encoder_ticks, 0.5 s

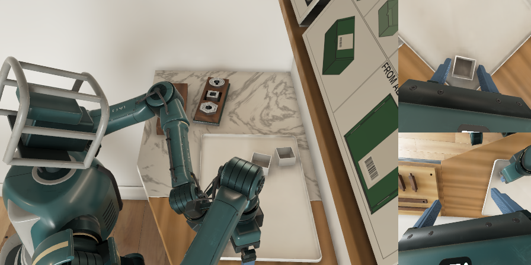R joints 144 57 -108 99 -57 113 -136, 370 -300 247, 0 0 -100, 0 100 0, 110. L joints 114 -9 -101 93 88 -88 -61, 406 -102 51, 47 15 -87, 30 -95 0, 58. Torso joints 267. Base. Camera 162 -763 986, 21 73 -65, 96 -27 0
3686,2696,821,3174,1405,3333,504,110,3350,1942,900,3111,3044,1044,1352,58,267,0,0,2048

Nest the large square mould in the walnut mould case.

3686,2696,821,3174,1405,3333,504,110,3339,1937,890,3109,3036,1049,1362,38,267,0,0,2048
